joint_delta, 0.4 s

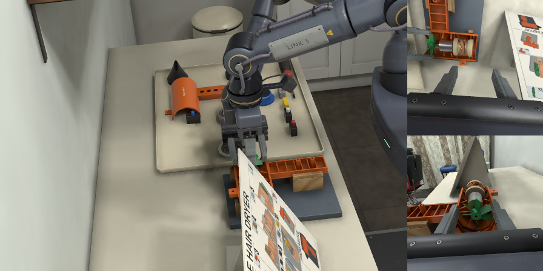R joints 17 73 23 86 57 51 34, 507 71 842, 0 99 -12, 100 0 0, 58. L joints -5 32 1 84 -22 68 16, 519 207 968, 0 0 -100, 0 100 0, 60. Torso joints 484. Base. Camera 617 1322 1810, -1 -81 -58, -99 7 -9

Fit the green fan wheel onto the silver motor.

R493495498503501491508496
